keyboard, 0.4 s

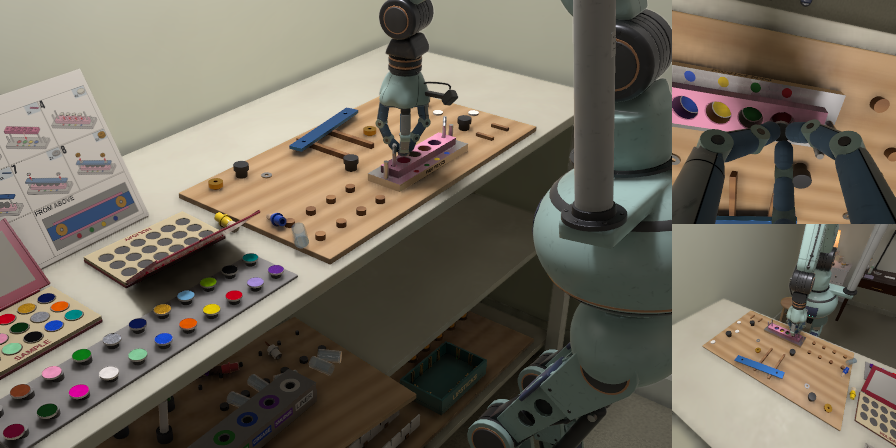R 115 707 1521, 0 100 0, -87 0 -50, 8, tips 0 -13 145, 9 5 145, -11 6 145. Base. Camera 779, -1 50 87, 100 1 0

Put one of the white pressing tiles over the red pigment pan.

> f4 s1 x8
